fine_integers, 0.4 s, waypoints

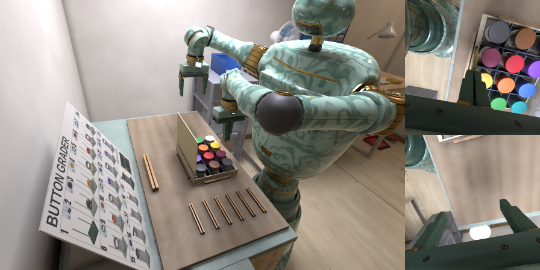R 342 -309 194, 0 0 -100, 100 -7 0, 90. L 307 -69 106, 1 10 -100, 100 -7 0, 2. Base. Camera 729 470 552, -42 -72 -55, -89 45 9
34211,-30892,19433,23020,21373,40,9043,30735,-6895,10591,-22494,-20950,-1087,159,0,0,0

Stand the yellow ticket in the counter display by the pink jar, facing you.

34232,-30872,19419,23022,21373,35,9043,30817,-6896,8274,-22488,-20943,-1085,361,1,4,0
